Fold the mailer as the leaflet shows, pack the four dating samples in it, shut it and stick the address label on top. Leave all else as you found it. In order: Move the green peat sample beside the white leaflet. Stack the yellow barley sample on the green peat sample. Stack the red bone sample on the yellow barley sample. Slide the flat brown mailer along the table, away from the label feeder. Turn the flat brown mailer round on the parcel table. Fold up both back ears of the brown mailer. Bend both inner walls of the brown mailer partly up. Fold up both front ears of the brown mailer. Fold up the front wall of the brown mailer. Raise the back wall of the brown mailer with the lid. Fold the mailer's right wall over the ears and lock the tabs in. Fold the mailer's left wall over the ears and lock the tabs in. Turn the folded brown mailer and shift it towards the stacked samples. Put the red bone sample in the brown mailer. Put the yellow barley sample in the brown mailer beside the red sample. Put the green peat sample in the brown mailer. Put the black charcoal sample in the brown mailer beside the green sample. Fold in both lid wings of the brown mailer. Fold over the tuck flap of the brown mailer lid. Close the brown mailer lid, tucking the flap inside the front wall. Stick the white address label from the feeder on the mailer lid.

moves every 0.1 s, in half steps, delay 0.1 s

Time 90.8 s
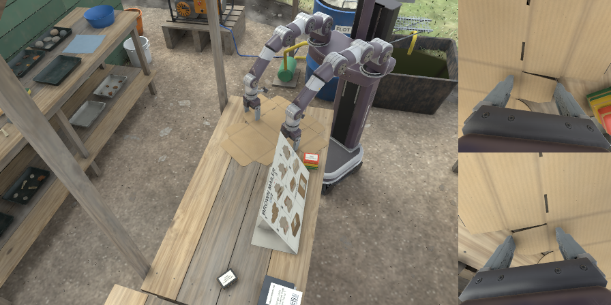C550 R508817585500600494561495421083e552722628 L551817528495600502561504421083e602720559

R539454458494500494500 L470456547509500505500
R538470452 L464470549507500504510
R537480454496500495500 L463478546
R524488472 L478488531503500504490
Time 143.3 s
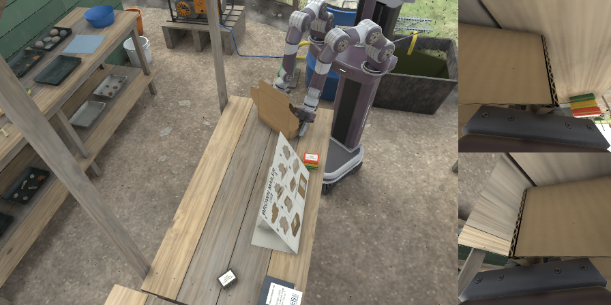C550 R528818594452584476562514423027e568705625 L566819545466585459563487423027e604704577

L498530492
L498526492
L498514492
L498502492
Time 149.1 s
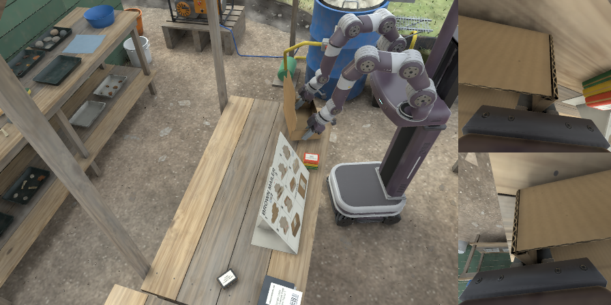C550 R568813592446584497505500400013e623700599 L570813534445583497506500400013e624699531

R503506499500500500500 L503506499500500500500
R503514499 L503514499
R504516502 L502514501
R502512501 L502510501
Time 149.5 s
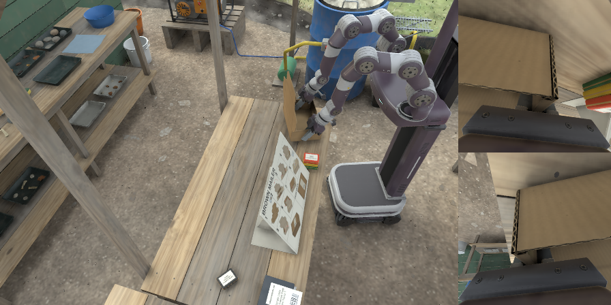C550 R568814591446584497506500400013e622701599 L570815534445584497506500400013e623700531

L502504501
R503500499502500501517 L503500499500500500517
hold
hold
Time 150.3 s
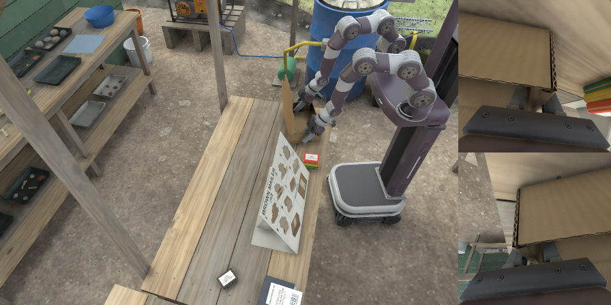C550 R568815592446584498505501400030e622703599 L571815534445584497506500400030e622702532

R557410508 L559410496
R557400525499502497500 L560398487503496499500
R540422561497506485500 L537414470513480493500
R516454591498510471500 L512442454523460487540
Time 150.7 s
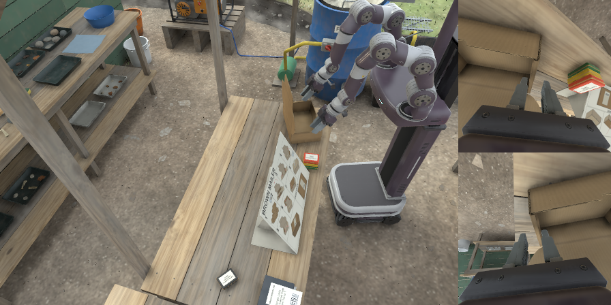C550 R580796595447585497505500400030e634686601 L582796532446584497509502400030e635685530

R499476598497508464500e512480561 L493458446531448485540e512478477
R496484587498504462500e501498553 L487466440534444484540e517476457
R500490571502500467500 L489476432535444483524
R504492555508498473500 L490486431537444482500
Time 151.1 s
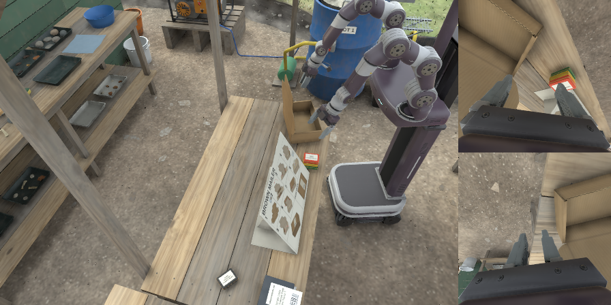C550 R579791614470595497500497400030e638680614 L580788520457590499546521414094e641676521

R503494531507498483500 L490498431540444481500
L492510436538448480500
L492514443531452476500
L494516453522456473500
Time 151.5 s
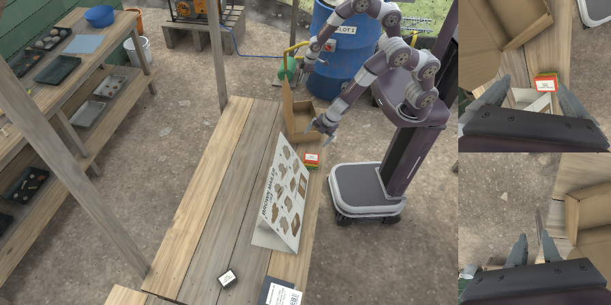C550 R580790619479598500501500400030e635681617 L578788506470595511579531447094e638678510

L493516462498462467500
L496514470474470461500
L496510475466478470500
L495506479472484485500
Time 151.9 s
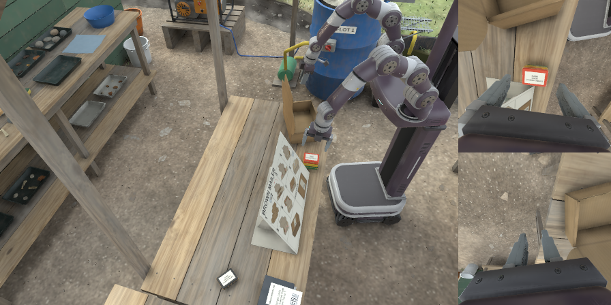C550 R580791619479598500501500400030e635681617 L576792498493600500595507470094e629684507

L500502488485492494500
hold
hold
hold
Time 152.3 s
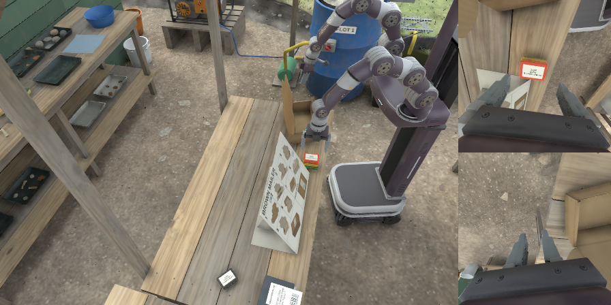C550 R580791619479598500501500400030e635680617 L576793495498600491597500475094e625686509

hold
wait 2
R504498502
hold
hold
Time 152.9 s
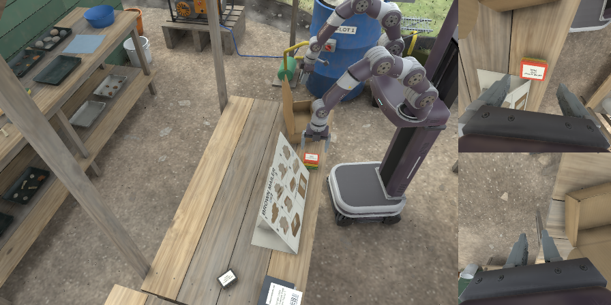C550 R580791619479598500501500400030e635680617 L576793496498600490597500475094e625686509

hold
L498522499497498501500
L496548498497496501500
L495562497
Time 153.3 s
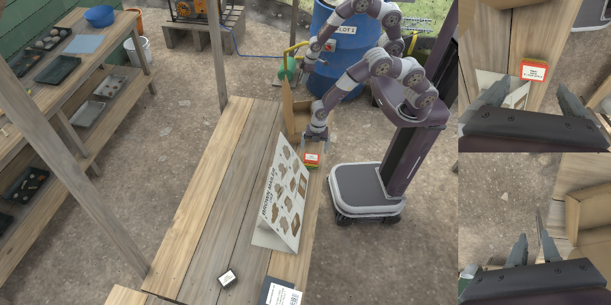C550 R580791619479598500501500400030e635680617 L575796496498599489597500476094e624687509

L496566498500496500500
L499556497
L502540496
L502520496
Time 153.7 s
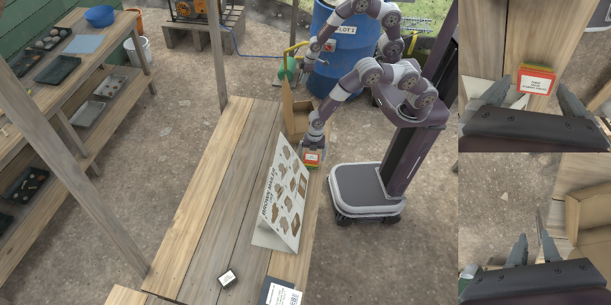C550 R580791619479598500501500400030e635680617 L574809495498599489598499478094e618697508

hold
L502498501
L502498501499500502471
hold
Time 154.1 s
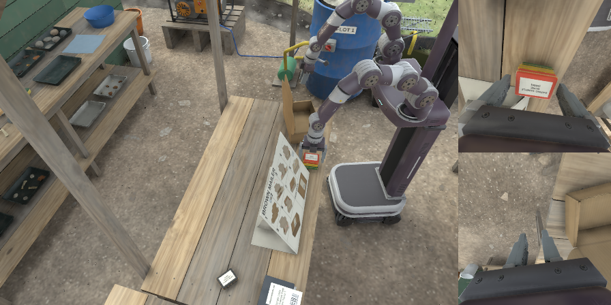C550 R580791619479598500501500400030e635680617 L574811495498599489598500478094e617699508

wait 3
L502498501500500500492
hold
hold
L502460501
L502420505
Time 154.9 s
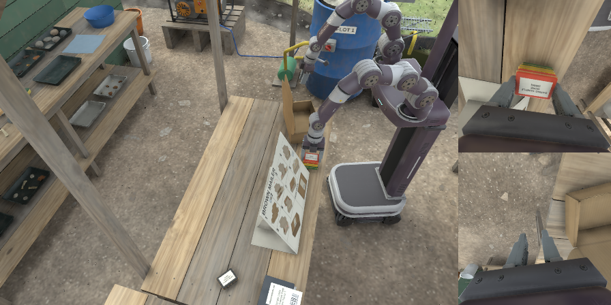C550 R580791619479598500501500400030e635680617 L574810495498599489598500478071e617699508

L502394522
L502392542501504498500
L500424580500528500500
L495466613499552502500
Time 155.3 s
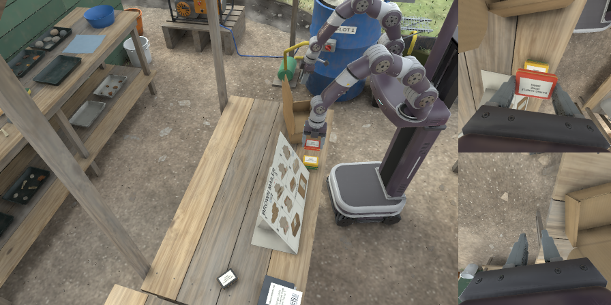C550 R580790619479598500501500400030e635680617 L574789501496599489597501475071e625686512

L493496629497562501500
L493510633499564502500
L494518631499566502500
L494518631499566502500
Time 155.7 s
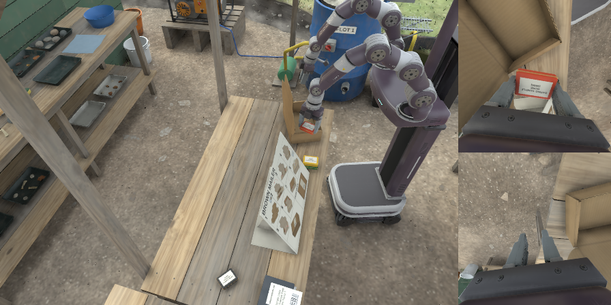C550 R580791619479598500501500400030e635681617 L573789528491599490576500435071e628684526

L494516631501564503500
L495516630501564503500
L496516623499566502500
L496514612499564502500
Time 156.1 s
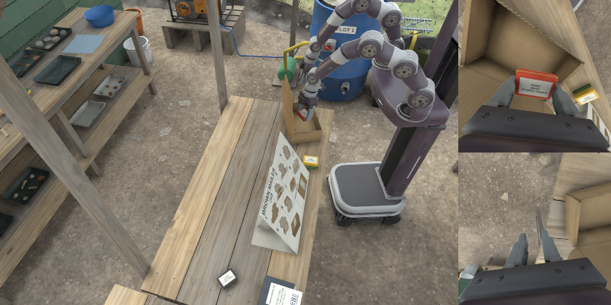C550 R580791619479598500501500400030e635680617 L571793556485599494537499407071e627688540

L496512591501550503500
L497508567501532503500
L500504537501516503500
L502500513502506501500
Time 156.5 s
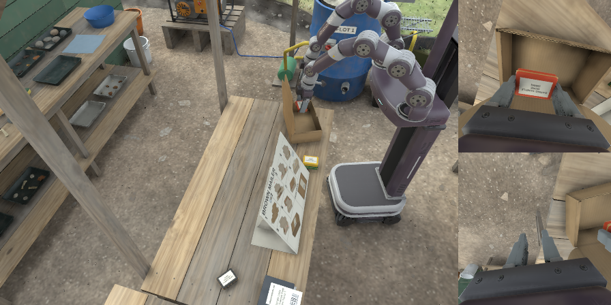C550 R580791620479598500501500400030e635680617 L570796574483598498506499400071e627693550

hold
hold
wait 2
L502498496
hold
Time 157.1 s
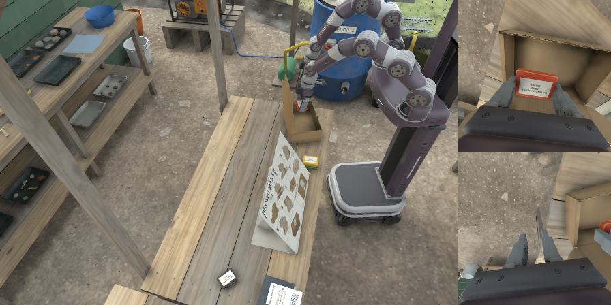C550 R580791619479598500501500400030e635680617 L571796575483598499505499400071e627694551

hold
hold
L486516497
L470536497500498500500
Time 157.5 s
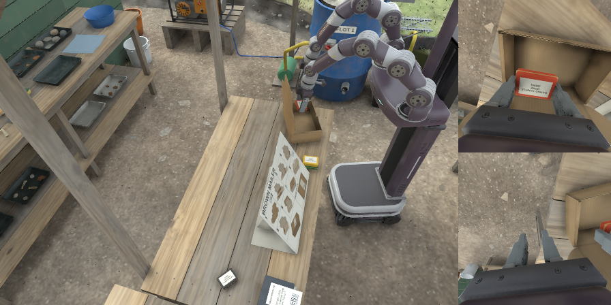C550 R580791619479598500501500400030e635680617 L570796574483598499505499400071e627694550

L460554498502496501500
L460566498
L474568497
L489564499
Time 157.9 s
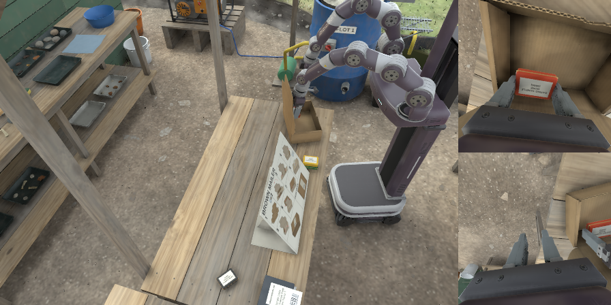C550 R580791619479598500501500400030e635680617 L562809574484599498507499400071e620706551

L498552499
L501534498
L503516499
L503504499500500500513
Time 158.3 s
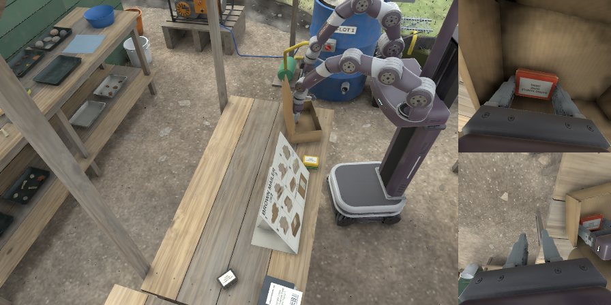C550 R580791619479598500501500400030e635680617 L561819574483599499507500400071e617715552

hold
hold
hold
L503492499
L505462498
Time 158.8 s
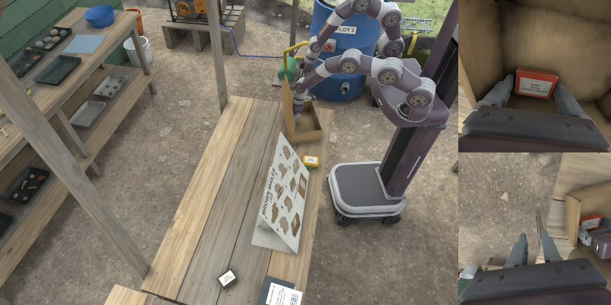C550 R580791619479598500501500400030e635680617 L561819574483599499507500400084e617716553

L511426497
L531402490
L547398476500496500500
L543416442501476498500
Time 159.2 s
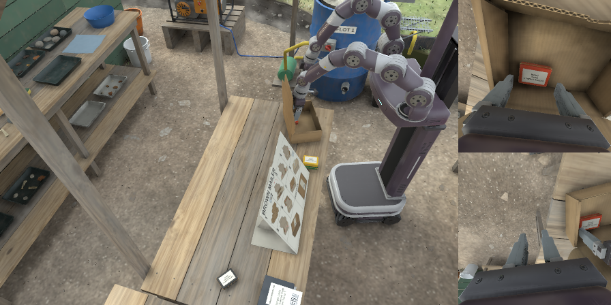C550 R580791620479598500501500400030e635680617 L564806573482598499507500400084e621704551

L530440407502456496510
L519460390503448495500
L513468384502446496500
L513476381502446496500
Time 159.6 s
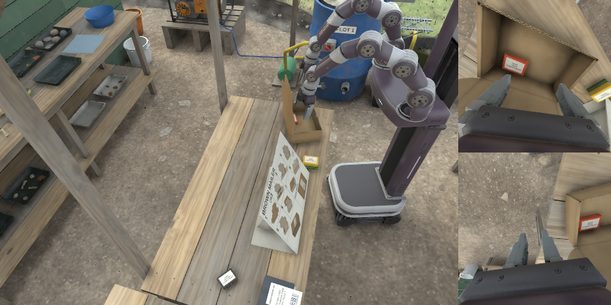C550 R580791619479598500501500400030e635681617 L570792557484599496532502405094e627689541

L514484380500446496500
L515496381500446496500
L515508381500446496500
L513518381501446498500
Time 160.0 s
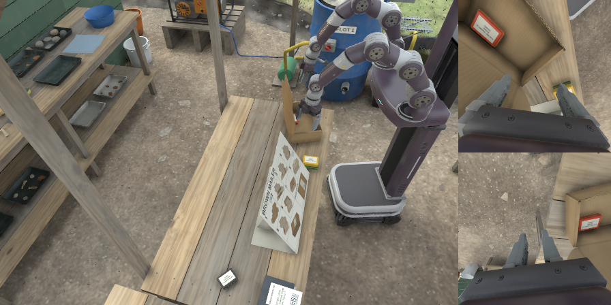C550 R580791619479598500501500400030e635680617 L572789531489599493566502425094e628684528

L512524386501446498500
L512524399499444497500
L511520413499448497500
R502498501 L510516432498462499500
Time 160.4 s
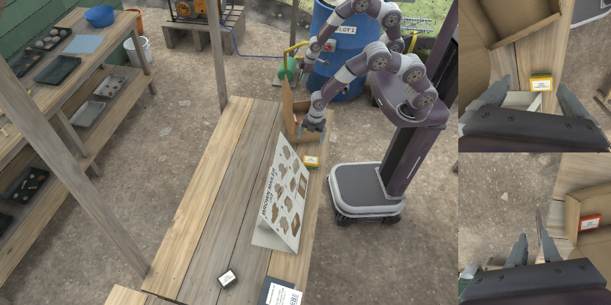C550 R580791619479598500501500400030e635680617 L574794508495599491590501457094e625687516

L508512452498476499500
L505504473
L503500490499496502500
hold
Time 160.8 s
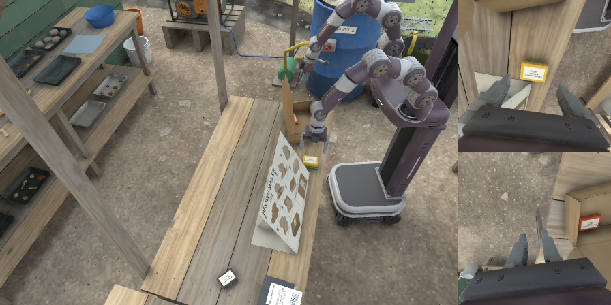C550 R580791619479598500501500400030e635680617 L575797497498599490597500476094e624689510

hold
L502498501
hold
L502498501
L501498503
hold
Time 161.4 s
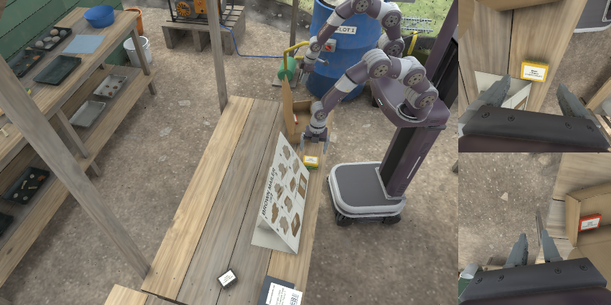C550 R580791619479598500501500400030e635680617 L575797497497599490597501477094e624689510

hold
hold
L501522498
L498548495501498498500
L498566492
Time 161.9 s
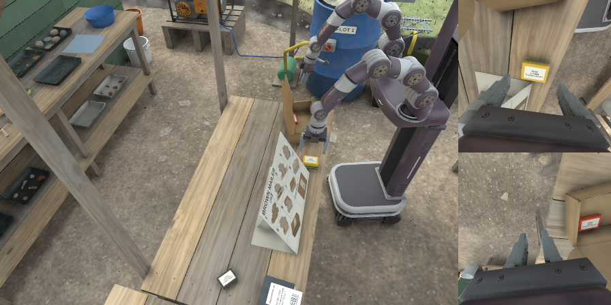C550 R580790619479598500501500400030e635680617 L575799497497599490597501477094e623691510

L499568493
L500556496
L500540496
L502520496
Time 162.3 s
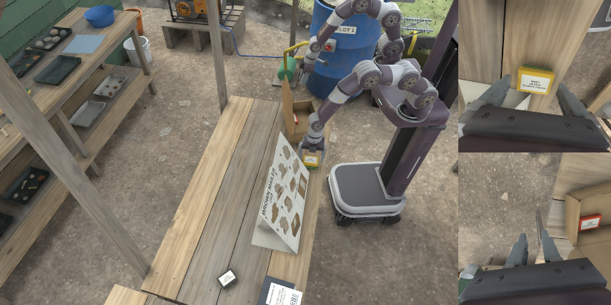C550 R580791619479598500501500400030e635680617 L574813495498600490597499477094e617701508

hold
L502498501
L502498501500500500471
L502498501
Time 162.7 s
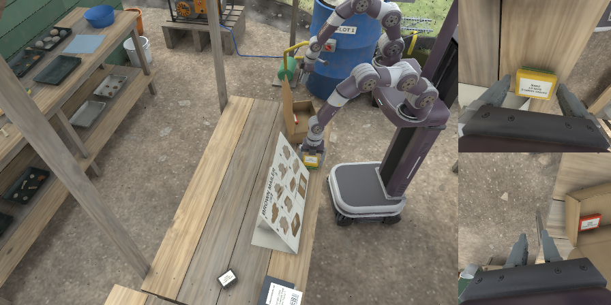C550 R580791619479598500501500400030e635680617 L574816495498600490597500478094e616703508

hold
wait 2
L502498501499500502492
hold
L502498501500500500500
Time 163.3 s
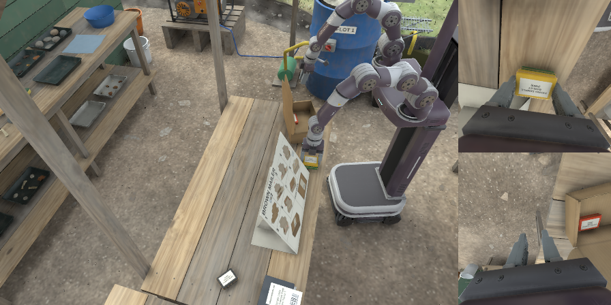C550 R580791619479598500501500400030e635680617 L574816495498599490597500478071e616703508

hold
hold
L502460501
L502420501
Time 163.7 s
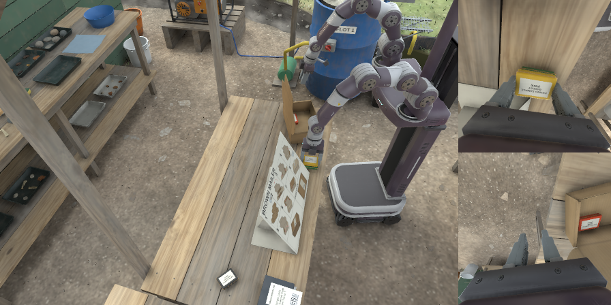C550 R580791619479598500501500400030e635680617 L574816495498599490597500478071e616703508

L502390508
L503380520501502498500
L503400552499522497500
L503436586500542496500
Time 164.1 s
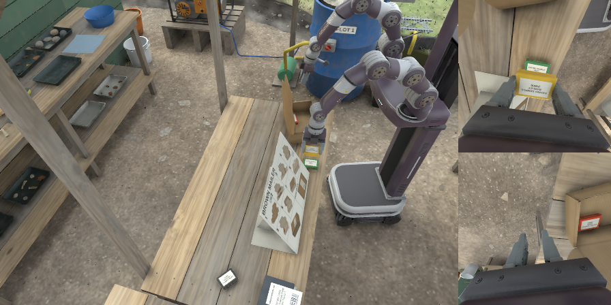C550 R580790619479598500501500400030e635680617 L574795497497599490597501477071e624689510

L500470607502552496500
L502498617504554497500
L503512620504554497500
L503516620504554497500
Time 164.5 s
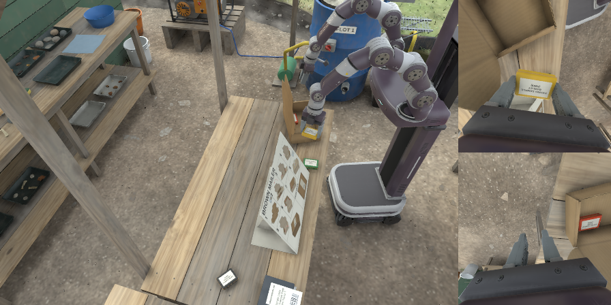C550 R580791619479598500501500400030e635681617 L574787518496600491583498445071e628683521

L503516623504556497500
L503516623503556499500
L503516620503554499500
L503514620505554498500
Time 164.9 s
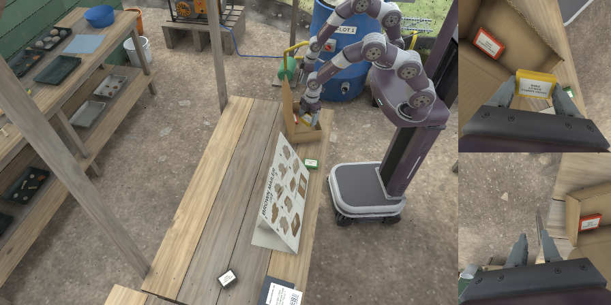C550 R580791619479598500501500400030e635680617 L575791544495600494555498416071e627687534

L503514611505554498500
L502512597504552497500
L503510577503540499500
L504508559503524499500
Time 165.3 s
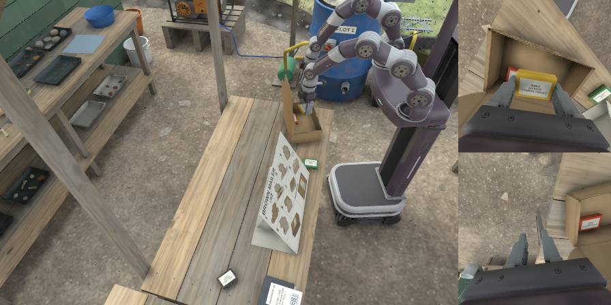C550 R580791620479598500501500400030e635680617 L575794567495600498518499402071e626692546

L503502531503510499500
L501498510
hold
hold
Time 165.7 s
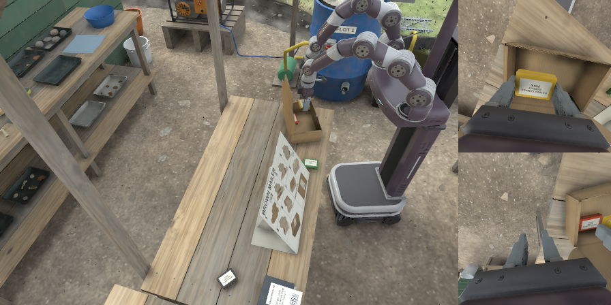C550 R580791620479598500501500400030e635680617 L575795576495600499507500400071e626695550

hold
hold
L504498497
hold
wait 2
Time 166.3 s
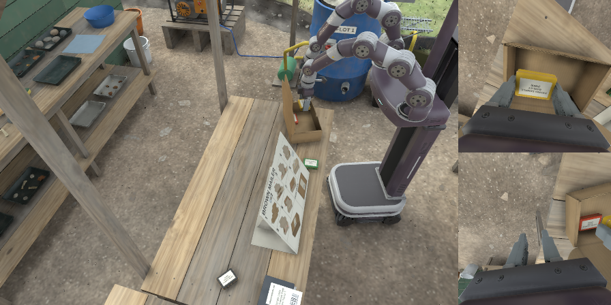C550 R580791620479598500501500400030e635680617 L575795575495600499508500400071e626695550

L504520497
L504546497
Re498504499 L504564497501500503500e478534511
L505572498e478540511
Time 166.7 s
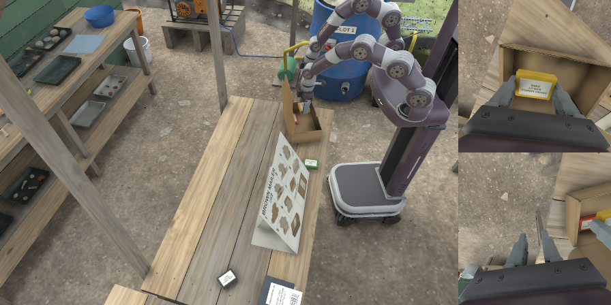C550 R580791620479598500501500400030e635680617 L575802575496600499508500400071e625698551

L504572500e483546511
L503562499e483546507
L503548499e486536504
L501532498e491526504
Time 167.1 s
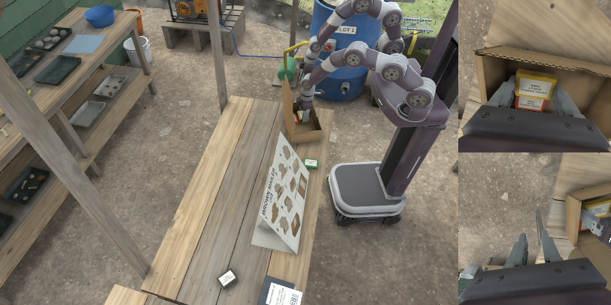C550 R580791620479598500501500400030e636681617 L576817575495600499508500400071e621707553

L501514498e495514502
L504504497500500500513e498504499
Le500502500
hold
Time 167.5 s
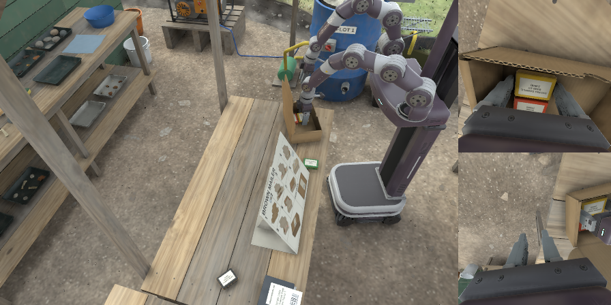C550 R580791620479598500501500400030e636681617 L576820575495600499507500400084e620710554

hold
L501490498
L501460498
L502424496
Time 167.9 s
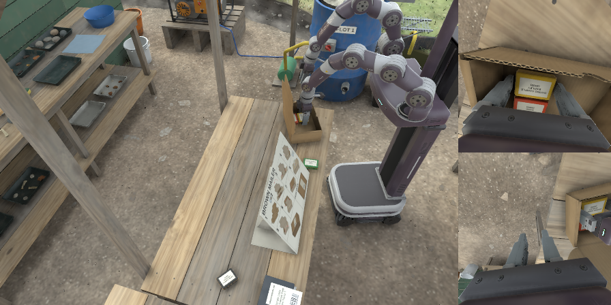C550 R580791620479598500501500400030e636681617 L576819575495600499508500400084e620710554

L502400483
L503392465500498500500
L502416430500478500500
L500448400499456502510
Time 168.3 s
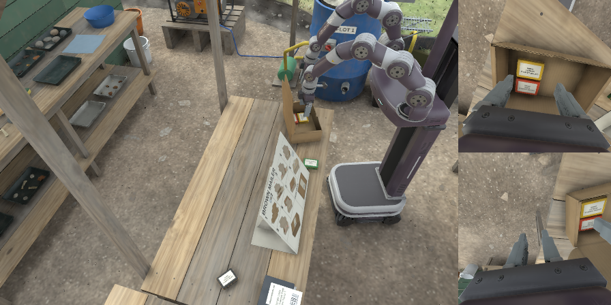C550 R580791620479598500501500400030e636681617 L576798570494600500510501400084e625696549

L500468384497448501500
L501476382498446499500
L501486382497446501500
L501496382497446501500
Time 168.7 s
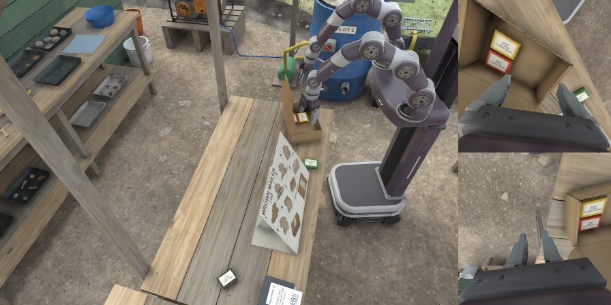C550 R580791619479598500501500400030e636681617 L575792546494600497546500411094e627687536

L502506380497444501500
L503518383497444501500
L501526386496446503500
L502532389495446502500
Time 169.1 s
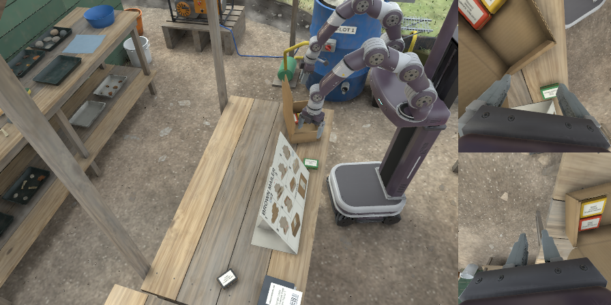C550 R580791619479598500501500400030e636681617 L575794521495600494578500437094e626686524

L502530401496446503500
L502524417496448503500
L502520435497460501500
L501514453497476501500
